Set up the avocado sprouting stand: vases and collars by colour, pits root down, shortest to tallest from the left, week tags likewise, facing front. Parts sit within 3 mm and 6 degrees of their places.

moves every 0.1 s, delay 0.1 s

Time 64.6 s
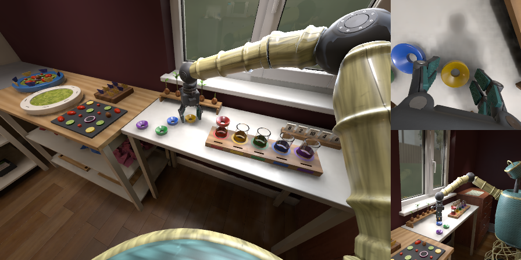C542 R494618407500600500596500529073e579518334

hold
hold
hold
R501492499500500500496
R504482497e507492494
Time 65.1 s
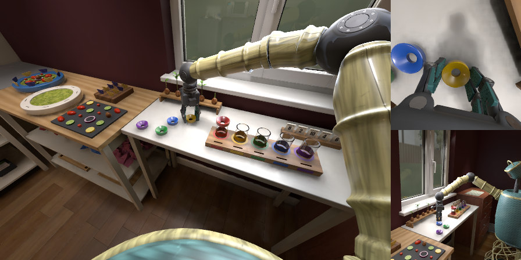C542 R494618407500600500596500529056e579519334

R512472492500499500500e515486489
R521466486500498500500e522480483
R527464482499497500500e528480480
R530464479498496499500e531481478
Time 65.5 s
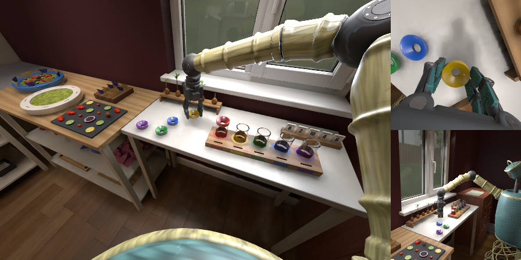C542 R499607404500600500595500530055e585512329

R532466478497495499500e531483477
R533467477497493499500e531485477
R535470476496490498500e531489478
R536475473495487497500e531492479
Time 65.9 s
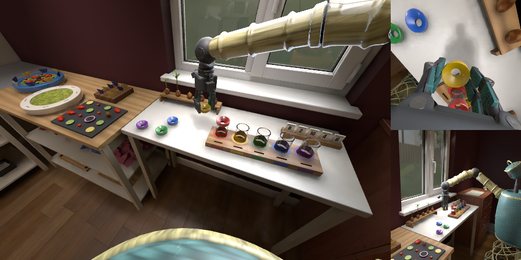C542 R513592395501600498593500538055e599505319

R538484471495487497500e533495478
R540492469495489498500e535498477
R542500469496492498500e536500475
R541505469497494498500e536501474
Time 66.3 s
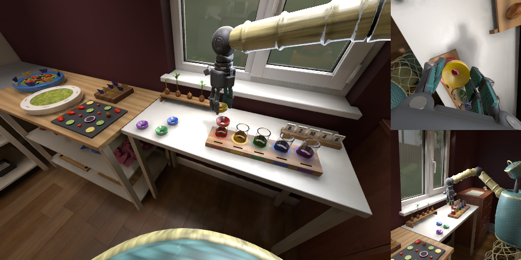C542 R529585382505600493584500554055e614502308

R538509471498496499500e534504475
R533513474499497499500e531506478
R524515482
R513515490
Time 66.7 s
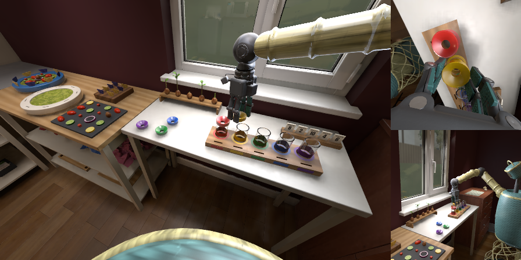C542 R545588370507599491580500559055e629503297

R504510496
R500503499499500500500
hold
hold
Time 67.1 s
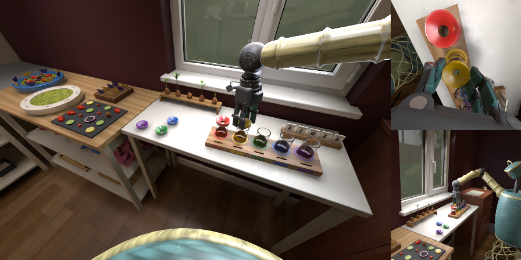C542 R549593367507599490580500560055e632505296

R500500500
R500502500
R499503500
R499504500
R499503500
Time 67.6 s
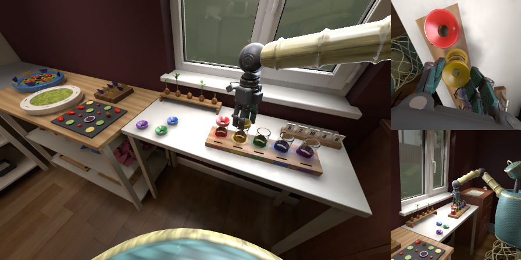C542 R549594367507599490580500560055e632505296

R499503501503500501500
R499503501505500503500
R501503499506500505500
R502504498506500505500
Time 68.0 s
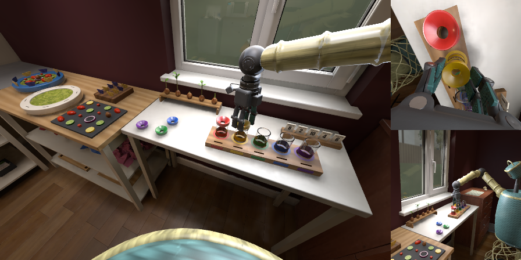C542 R548595367505600494580500560055e633506295

R501505498504500503500
R500504500502500501500e506506499
R499504500e503505501
R500500500e500500500
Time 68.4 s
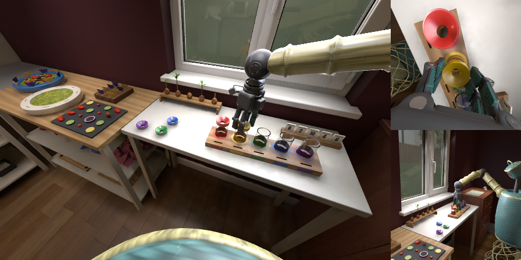C542 R549596367500600500580500560055e638508292

Re499498500
hold
hold
hold
